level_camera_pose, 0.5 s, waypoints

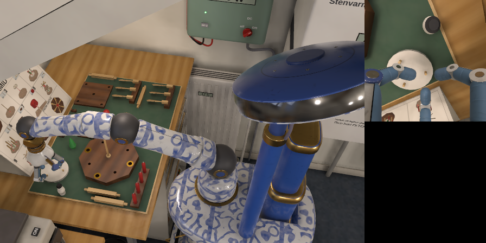R -499 1199 759, -3 100 -3, -94 -3 -34, 33, tips 0 -25 133, 22 12 132, -21 12 133. Base. Camera 2062, 0 77 64, 100 0 0
R375800440497600497406497466033t500500500i500500500m500500500 B500500500

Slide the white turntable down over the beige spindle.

R376802438500600499407500463033t500501501
